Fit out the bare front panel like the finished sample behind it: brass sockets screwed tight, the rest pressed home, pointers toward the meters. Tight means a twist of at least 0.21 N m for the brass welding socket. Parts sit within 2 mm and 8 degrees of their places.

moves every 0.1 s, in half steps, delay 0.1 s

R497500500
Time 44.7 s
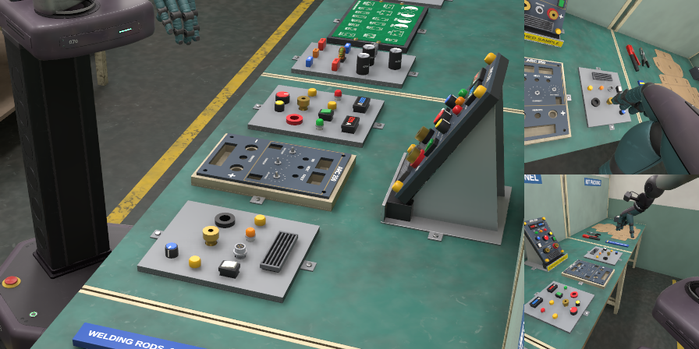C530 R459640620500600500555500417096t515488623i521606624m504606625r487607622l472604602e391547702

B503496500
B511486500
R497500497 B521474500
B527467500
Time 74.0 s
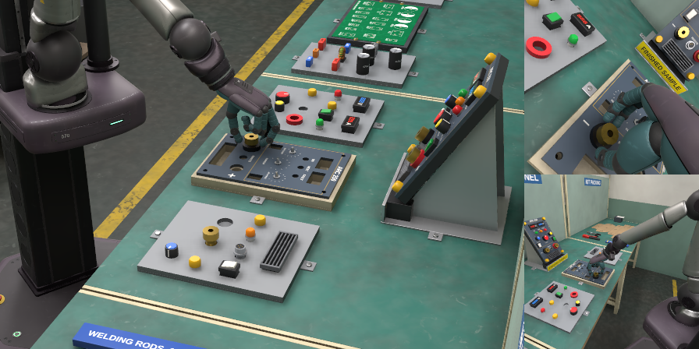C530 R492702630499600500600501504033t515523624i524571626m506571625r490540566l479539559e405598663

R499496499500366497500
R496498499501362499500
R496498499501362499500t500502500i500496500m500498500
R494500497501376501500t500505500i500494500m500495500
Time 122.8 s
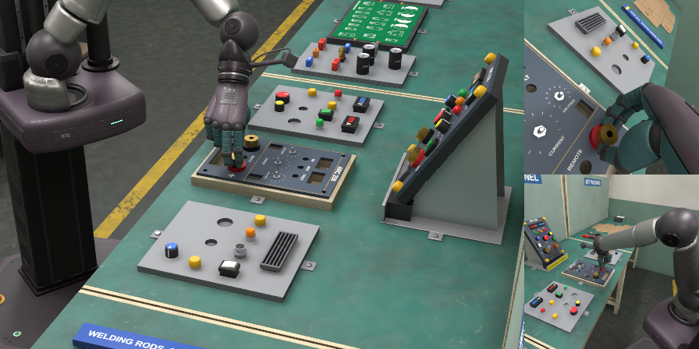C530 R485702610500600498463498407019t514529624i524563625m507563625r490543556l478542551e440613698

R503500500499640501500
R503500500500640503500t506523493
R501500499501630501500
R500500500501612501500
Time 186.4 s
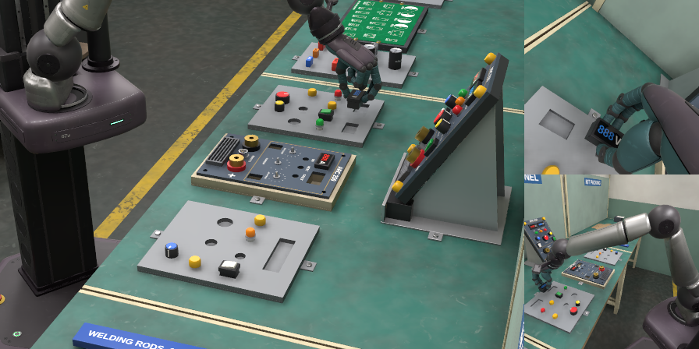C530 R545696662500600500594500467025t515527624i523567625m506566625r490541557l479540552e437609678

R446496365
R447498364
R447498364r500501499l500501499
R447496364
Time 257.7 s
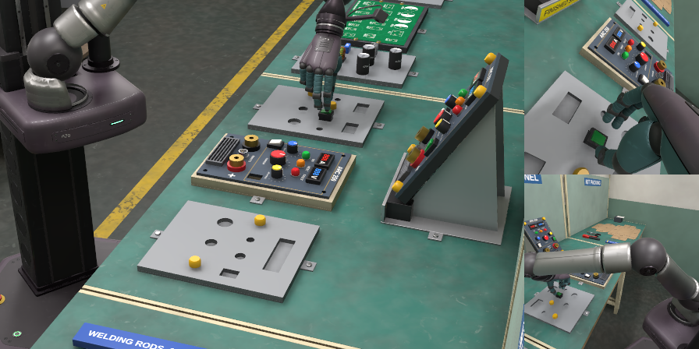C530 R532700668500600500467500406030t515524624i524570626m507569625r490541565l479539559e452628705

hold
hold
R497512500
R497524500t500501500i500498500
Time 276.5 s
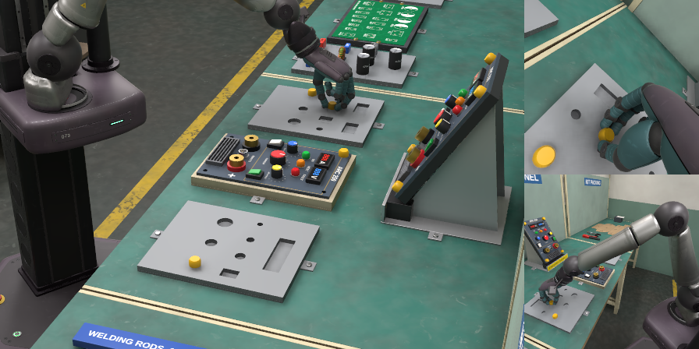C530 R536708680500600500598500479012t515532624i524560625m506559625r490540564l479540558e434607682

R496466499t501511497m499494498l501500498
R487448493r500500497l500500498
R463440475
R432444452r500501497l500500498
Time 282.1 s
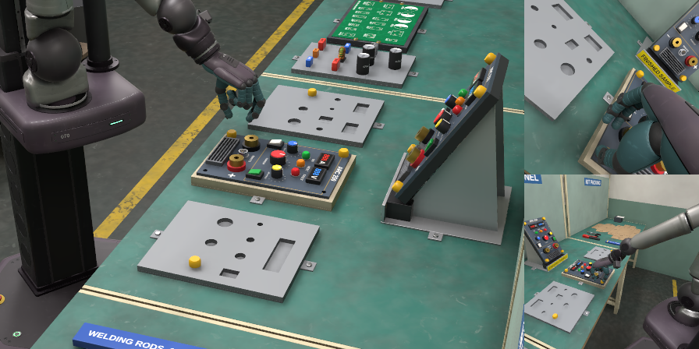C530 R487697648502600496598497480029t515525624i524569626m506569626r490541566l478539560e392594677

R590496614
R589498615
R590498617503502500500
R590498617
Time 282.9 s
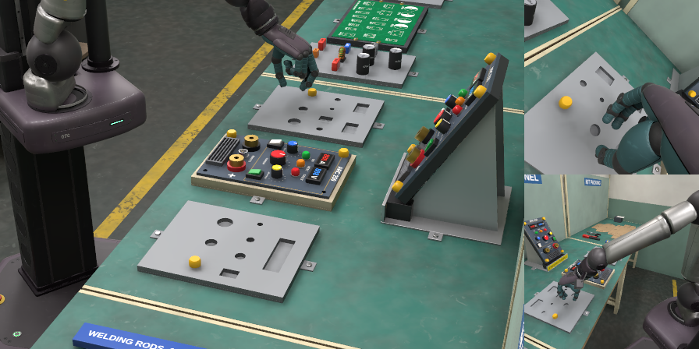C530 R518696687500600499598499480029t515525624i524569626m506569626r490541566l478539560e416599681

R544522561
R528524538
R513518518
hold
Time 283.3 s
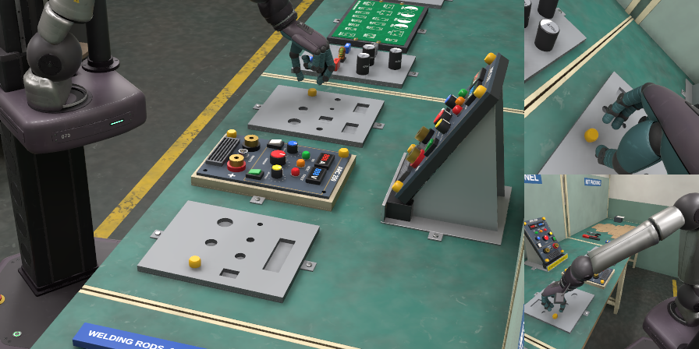C530 R525700696500600500598500480029t515525624i524569626m506569626r490541566l478539560e424602684

hold
hold
R499516501
R500530503t500501500i500499500m500499500
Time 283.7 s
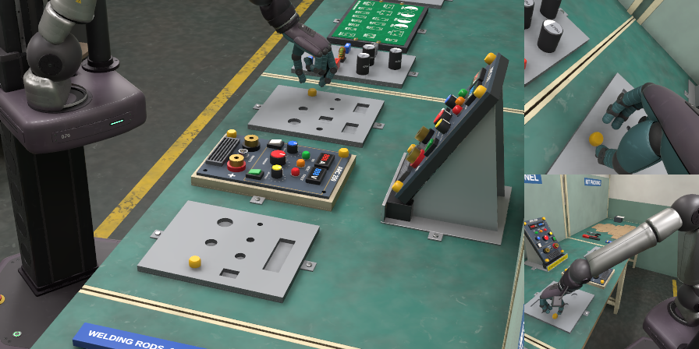C530 R526701697500600500598500480029t515525624i524569626m506569626r490541566l478539560e424602685

R500538503t500505499i500497499m500497499l500500499
R500536500t500505500i500494500m500495500l501500500
R497524500m500495500
R497514500t500502500i500496500m500495500
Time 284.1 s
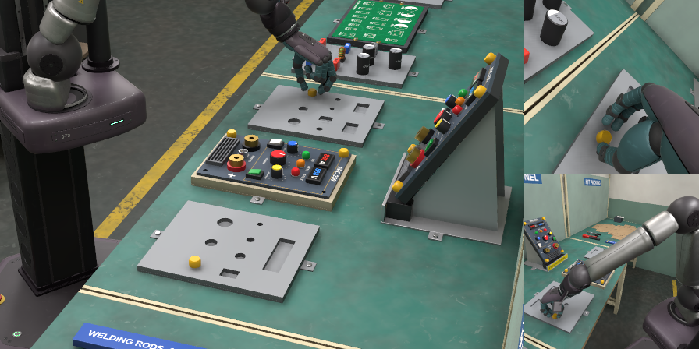C530 R526707697500600500598500480020t515529624i524564626m506565626r490541566l479539560e427603686

R497508500t500503500i500494500m500494500
Rt500503500m500495500
Rt499499500i500495500m500499500
Rt500502499i500499499m500499499
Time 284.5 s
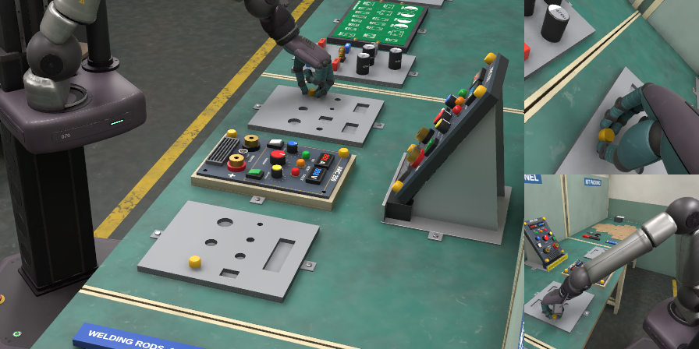C530 R526708697500600500598500480015t515530625i524559626m506560626r490541566l479539560e428604686

Rt500507498i499498498m500497498r500500499l500500498
Rt501512497i499496498m500495498r500500497l500500497
R499494499t501512497
R499486499r500500497l501500497
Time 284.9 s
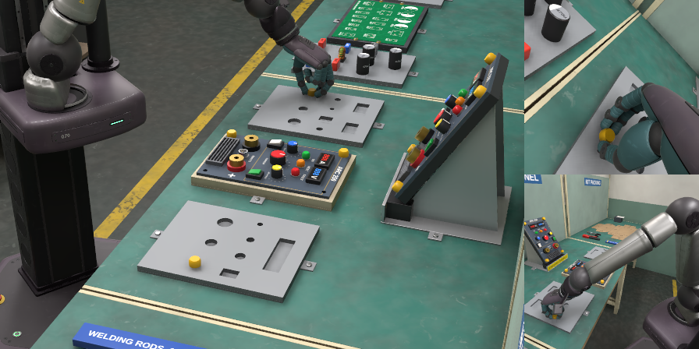C530 R526708697500600500598500480013t515532624i524559625m506560625r490541563l479539557e428604686

R500468497i499495499m500495498r500500497
R498450490500502500500l501501498
R496440460500504500500r500500497l500500498
R497440428500506500500
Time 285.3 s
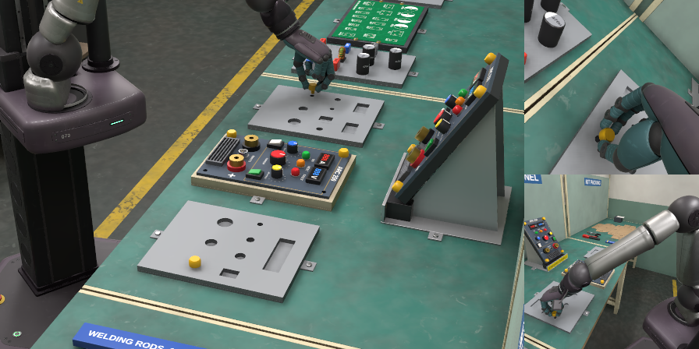C530 R526703696500600500598500479013t515532624i524559626m507560625r490541561l479539555e426603685

R496454394500508500500i499495498r500501497l500500498
R497470373500508500500
R495486360500510500500
R497494356500510500500r499501498l500501499
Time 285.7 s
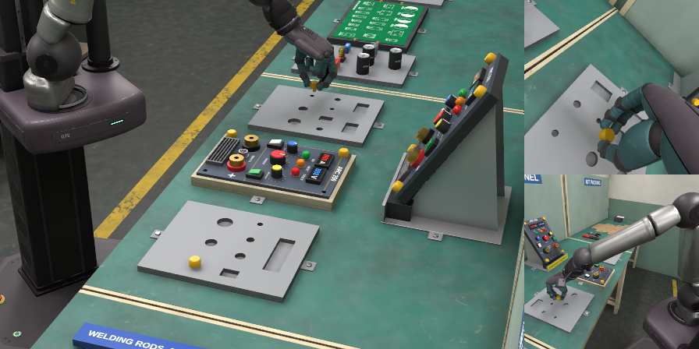C530 R526696680500600500597500475013t515532624i524559625m507560625r490541558l479539553e422601679

R495496354500510500500
R495498354500510500500
R495498354500510500500t502510497r500501499l500501499
R495498354500510500500
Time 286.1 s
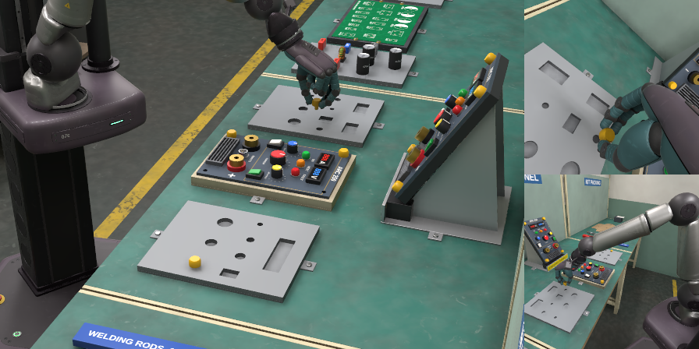C530 R526696654500600500595500469013t515532624i524559625m507560625r490542556l478541551e421602668

R495498354499510499500
R495498354499510499500
R495498354499510499500
R495498354500510500500
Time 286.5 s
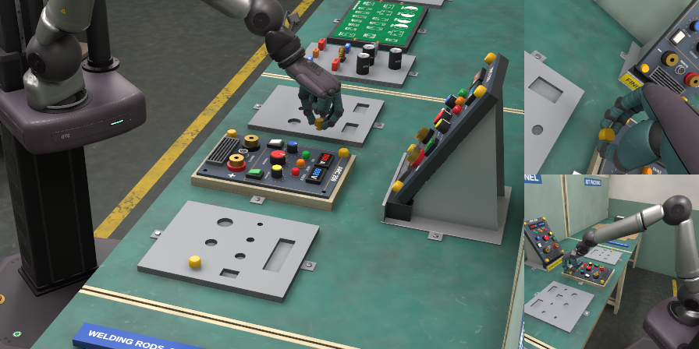C530 R526696631500600500593500464013t516532624i524559625m507560625r490543556l478541551e422605658

R495498354500510500500
R495498354500510500500
R494498356500510500500
R495500357499510499500
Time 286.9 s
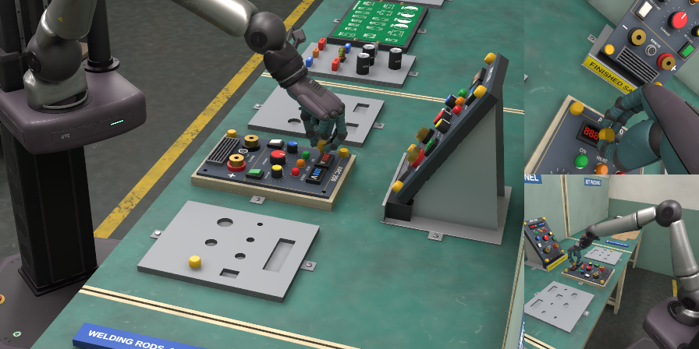C530 R526696610500600500592500460013t516532624i524559625m507560625r490543556l478541551e423609650

R494508376499508499500
R495516398499506499500
R494526434
R496528463
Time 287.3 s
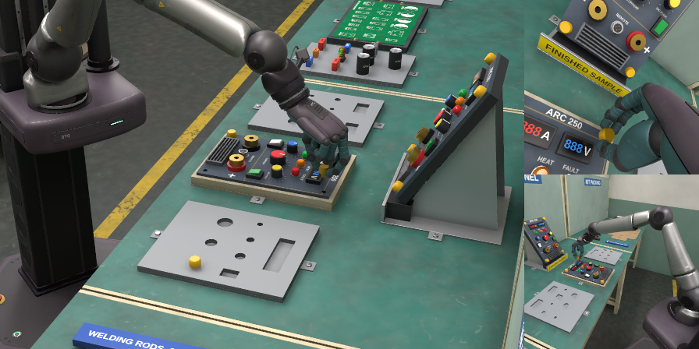C530 R525698590500600500590500456013t516532624i524559625m507560625r490543556l478541551e425616638

R497522486500502500500
hold
hold
hold
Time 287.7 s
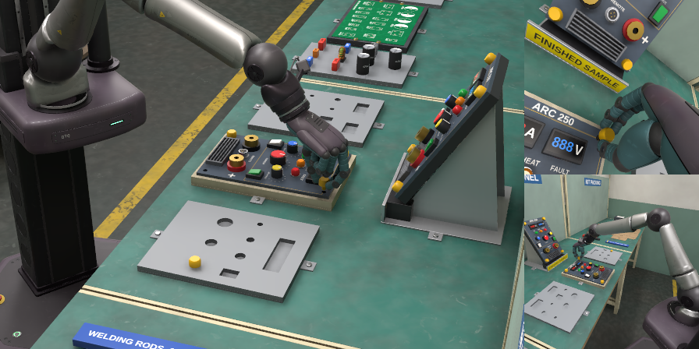C530 R525701588500600500589500455013t516532624i524559625m507560625r490543556l478541551e426618637

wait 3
R499500501497500500500
R497500503496500499500
R497502503496500499500
R499504501
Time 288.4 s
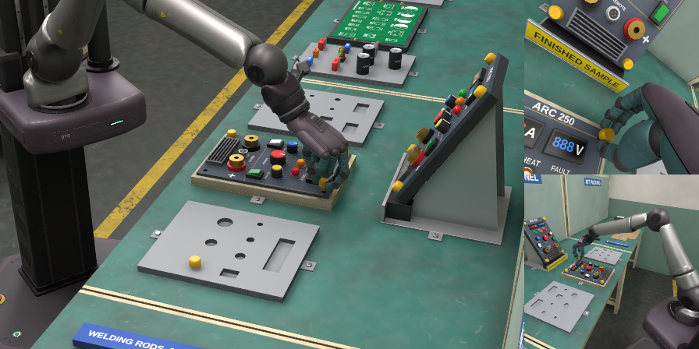C530 R525701588500600499589500455013t516532624i524559625m507560625r490543556l478541551e426618637

R497506500
R497508500
R497508500
R497510500
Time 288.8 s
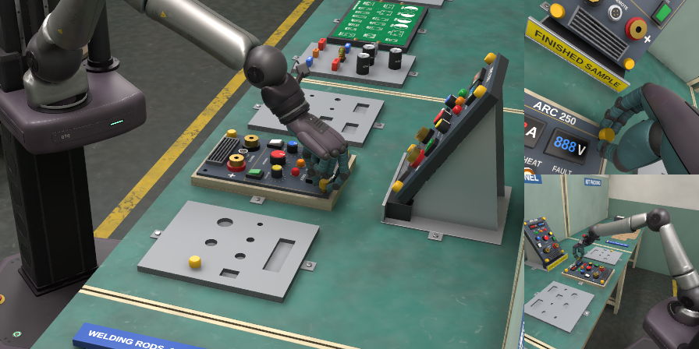C530 R525703588500600498589499455013t516532624i524559625m507560625r490543556l478541551e427618638

hold
hold
Rt500510497l500501500
hold
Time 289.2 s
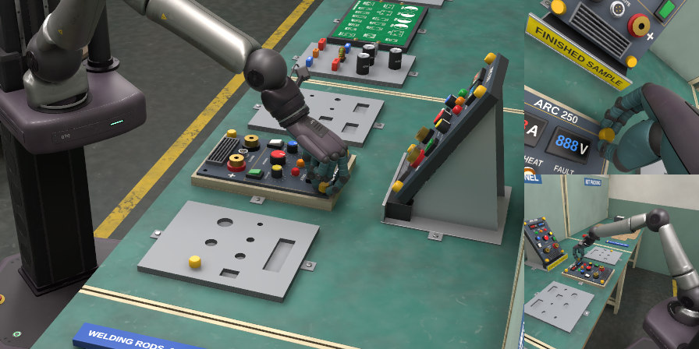C530 R525704588500600498589499455013t516532624i524559625m507560625r490543556l478541551e427618637

hold
Rt500505499i499497499m500497499
Rt501500500i500500501m500499500l500499500
Rt500498500i500502500m500502500
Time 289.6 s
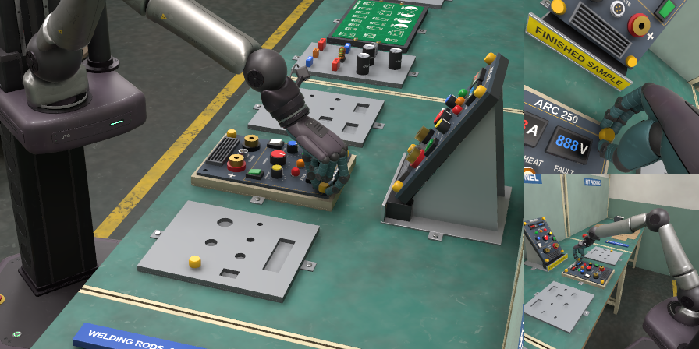C530 R525704588500600498589499455013t516531624i524559625m507560625r490543556l478542551e427618637

Rt500496500i500504500m500504500
R497500500t500496500i500505500m500505500
Ri500505500m500505500r500500501
Rt500499500i500504500m500504500r500499502l501498503
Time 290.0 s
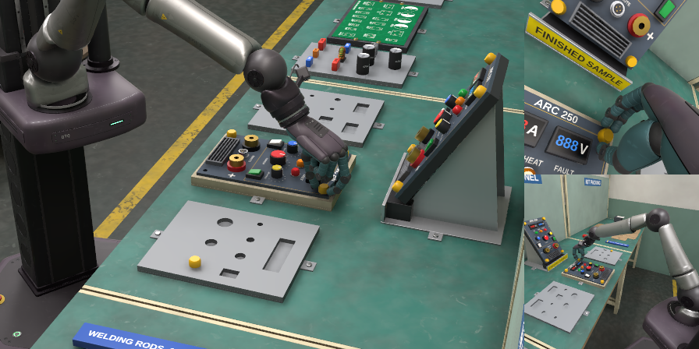C530 R525704588500600498589499455022t516527624i524564626m507565626r490543556l477541551e427618637

Rr500498506l501498505
Rt499500500r500499504l501499504
hold
Rr500500502l501500502
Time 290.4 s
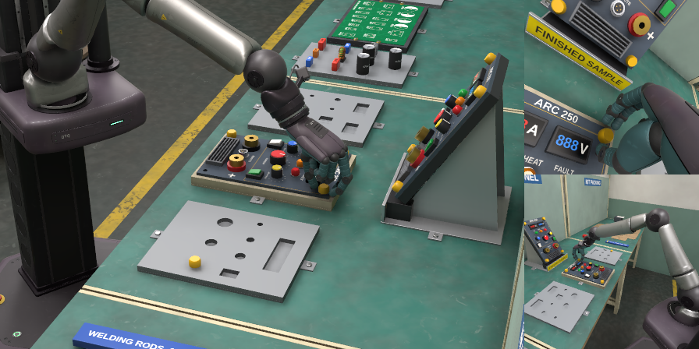C530 R525704588500600498589499455026t516527624i524567626m507568626r490541561l478539555e427618637

R499496501
Rr500500502
R499494501r500500502l500500502
R497490500
R496480499r500500502l500500502
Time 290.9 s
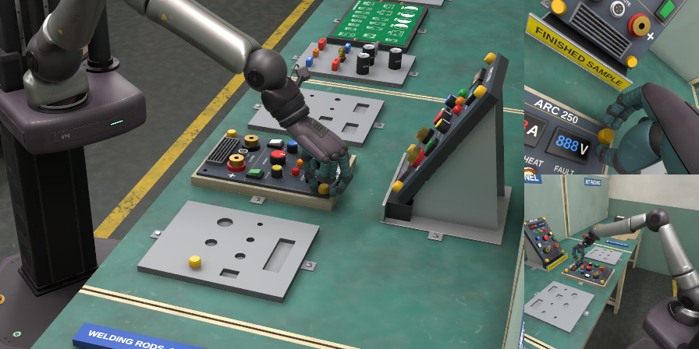C530 R525704588500600498589499455026t515527624i524567626m507568626r490541564l478539558e427618637

R487472490500502500500t500498500i500502500m499501500
R468466475500504500500r500499501
R444470452500508500500m500501500r500499501e461488485
R421480430500510500500e449490476
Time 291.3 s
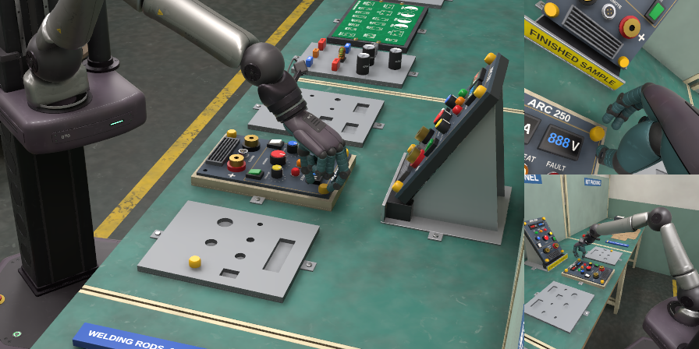C530 R522699585500600498588499453029t515525624i524569626m506569626r490541565l478539559e424616637

R403490413500512500500
R393496403501514499500
R389498399501514499500
R386498397503514500500
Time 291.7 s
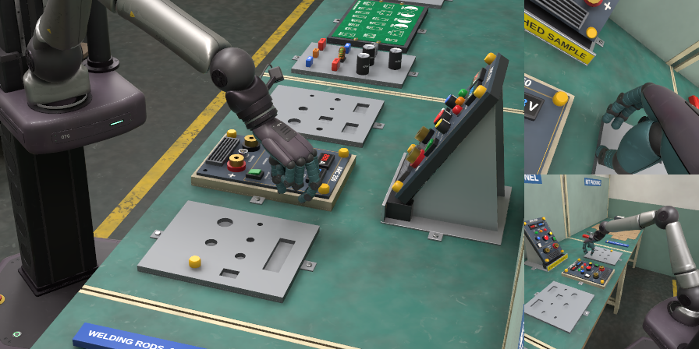C530 R506698570500600498585499447029t515525624i524569626m507569626r490540566l478539559e414615632

R387498398503514500500
R387498398501514501500
R386500399500516500500
R384498398500516500500
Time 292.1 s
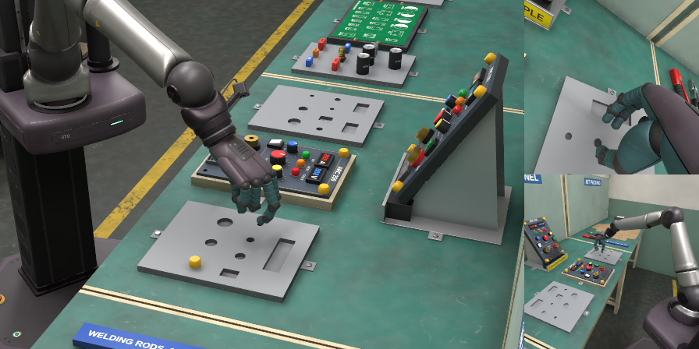C530 R489698554500600499580500441029t515525624i524569626m507569626r490540566l478539559e405617627

R393498403501514499500
R406500416501512499500
R426506435500510500500
R448512456
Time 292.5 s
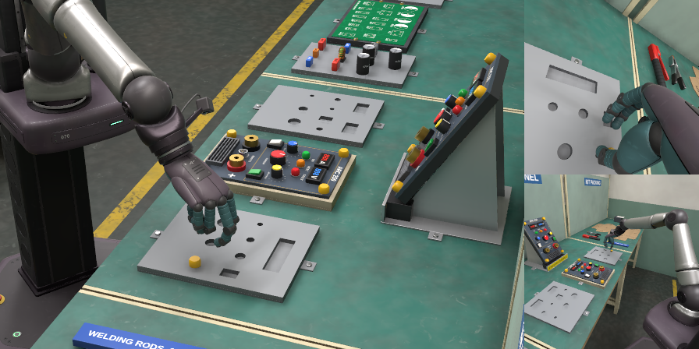C530 R475698541501600500576500435029t515525624i524569626m507569626r490540566l478539559e400619623

R468514475
R483510486500502500500
hold
R497500500
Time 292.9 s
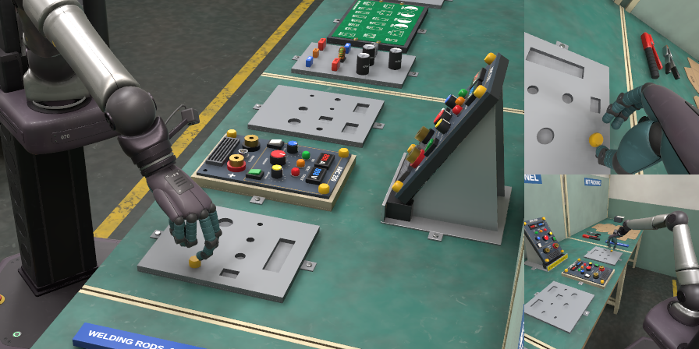C530 R469700536500600500575500434029t515525624i524569626m507569626r490540566l478539559e397621620

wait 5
R500498503
hold
hold
R500512503
R500528503i500498500m500499500
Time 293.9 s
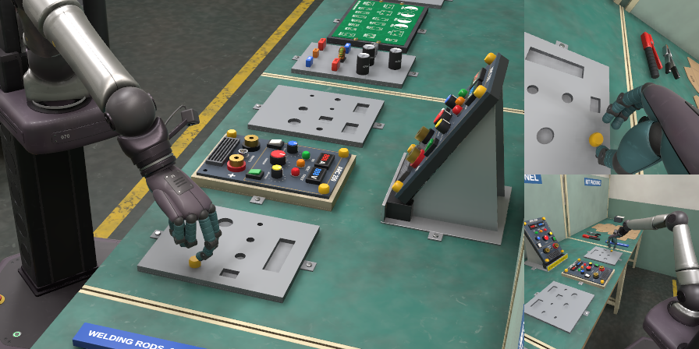C530 R470701536500600500575500434029t515525624i524569626m507569626r490540566l478539559e397621620

R500536503t500505499i499496499m500497499
R499536501t500504501i500494500m500495500
R499526501t500504500i500495500m500495500
R499516501t500503500i500496500m500495500
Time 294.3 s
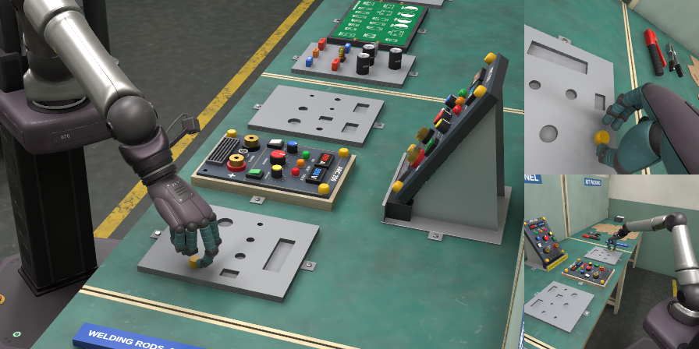C530 R470706536500600500575500434022t515528624i524564625m507565625r490540566l478539559e398623619

R499506501t500505500i500494500m500495500
R499502501i500495500m500495500
Rt500499500i500495500m500499500
R499502501t500503499i500498499m500498499
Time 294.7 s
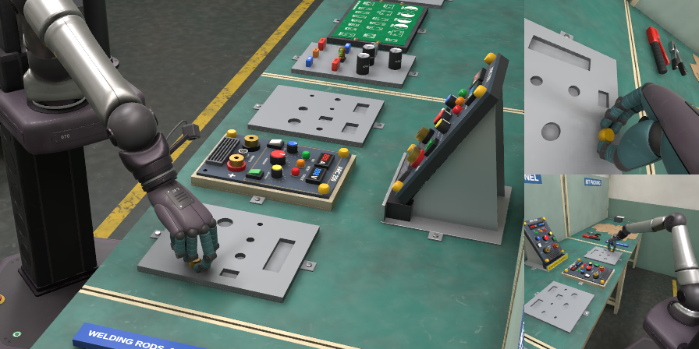C530 R470707536500600500575500434015t515531625i524560626m507561626r490540566l478539559e398623618

Rt501509497i499497498m499497498r500500498l501500499
R499500501t501512497m499496498r500500497l501500497
R499494501t501509498m500497499
R499486501i499496499r500500497l501500497
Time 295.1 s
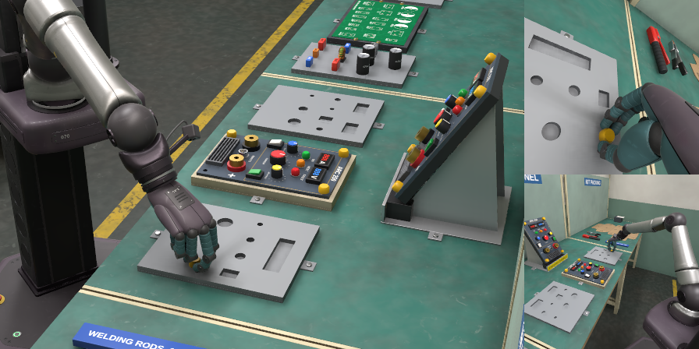C530 R470708536500600500575500434013t515532624i524560625m506560625r490540563l479539557e398623618

R499468504m500496499r500500497
R500450511l500500498
R499442538500498500500t501508498r500500497l500500498
R499444571500496500500m500496498l500500498
